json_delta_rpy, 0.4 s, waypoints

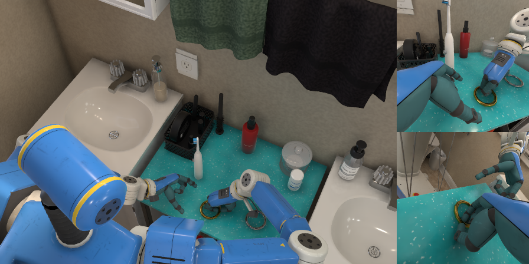R 413 -227 756, 0 0 -100, -25 97 0, 0, tips 18 36 105, 19 55 107, 6 44 71. L 397 -121 822, -6 -71 -71, -100 9 0, 59, tips 15 3 125, 15 -97 126, 6 -44 75. Camera -207 -388 2207, 52 19 -83, 33 -95 -1

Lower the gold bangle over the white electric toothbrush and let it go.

{"right": {"position": {"x": -9.2, "y": 1.6, "z": 22.9}, "rotation": {"roll": 5.2, "pitch": 3.3, "yaw": 0.7}, "thumb": {"thumb_x": 0.9, "thumb_y": 6.7, "thumb_z": -3.0}, "index": {"index_x": 1.0, "index_y": -6.5, "index_z": -3.4}, "middle": {"middle_x": 0.0, "middle_y": 0.0, "middle_z": -4.4}}, "left": {"position": {"x": -2.7, "y": -18.4, "z": -17.5}, "rotation": {"roll": 0.1, "pitch": 0.1, "yaw": 0.5}, "thumb": {"thumb_x": 0.5, "thumb_y": 0.0, "thumb_z": 0.0}, "index": {"index_x": 0.4, "index_y": 0.4, "index_z": 0.0}, "middle": {"middle_x": 0.0, "middle_y": 0.0, "middle_z": 0.1}}}
